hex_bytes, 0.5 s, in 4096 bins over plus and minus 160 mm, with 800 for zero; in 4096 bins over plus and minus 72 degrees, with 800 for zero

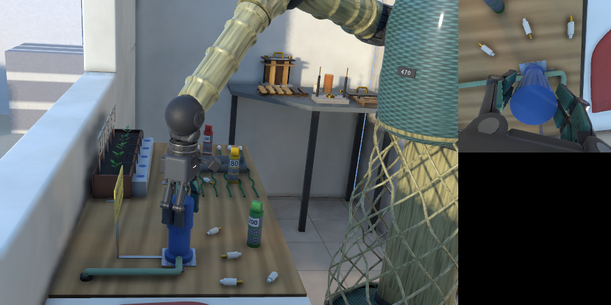R -79 511 1042, 0 100 0, -32 0 -95, 74. Camera 633, 2 33 95, 100 -6 0

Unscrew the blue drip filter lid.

7FD7FA80480080180B99E
